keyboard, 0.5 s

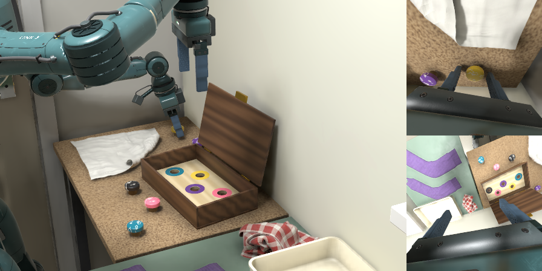R -35 455 1248, 0 100 0, -30 0 95, 110. L -98 818 1796, 25 97 5, -16 -1 99, 58. Base. Camera 841, -1 43 91, 100 3 0

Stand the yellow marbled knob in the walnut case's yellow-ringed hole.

L> a1 f1 x34
